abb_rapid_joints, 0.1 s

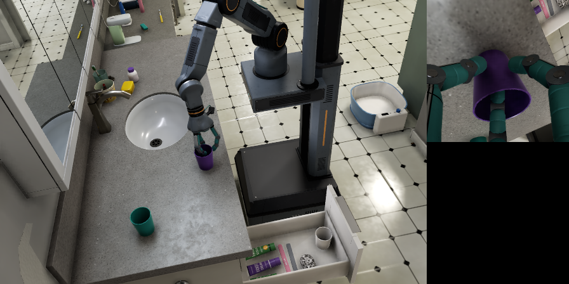R joints -45 40 101 14 40 -101, 398 419 502, -9 24 -97, -43 87 25, 28, tips 0 -22 146, 19 11 147, -19 11 147. Torso joints 537. Camera 364 1446 1486, 1 -73 -68, -98 11 -13
MoveAbsJ [-44.8,40.5,101.2,14.1,39.7,-101.3], vmax, fine, tool0;
g_MoveTo 28.2;
Set_thumb [0.0,-22.5,146.4];
Set_index [18.7,10.8,146.9];
Set_middle [-19.4,10.7,146.9];
Set_torso [536.7];

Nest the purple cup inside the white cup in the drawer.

MoveAbsJ [-44.9,40.6,101.3,14.4,39.4,-101.4], vmax, fine, tool0;
g_MoveTo 28.8;
Set_thumb [0.0,-22.9,146.7];
Set_index [19.5,11.2,147.3];
Set_middle [-20.2,11.2,146.3];
